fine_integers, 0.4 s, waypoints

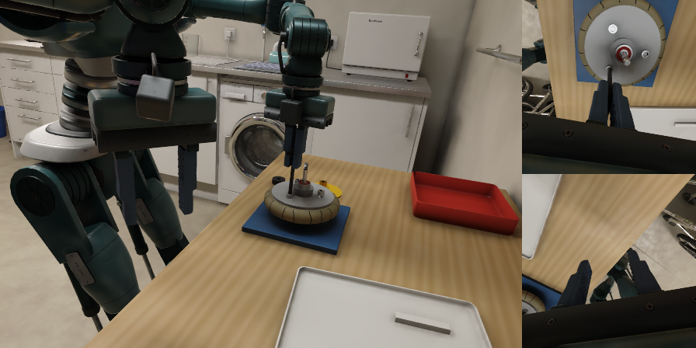R 307 -410 182, 0 0 -100, -77 -64 1, 49. L 427 -108 142, -1 -1 -100, 95 -32 -1, 5. Base. Camera 463 -737 371, -14 91 -38, 98 17 6
30697,-41028,18235,28373,-13386,-43,4866,42688,-10825,14158,25462,18373,-202,533,0,0,0

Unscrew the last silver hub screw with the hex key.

30724,-41018,18191,28373,-13387,-44,4866,43082,-10755,14158,14496,27859,-121,3,6,0,-3
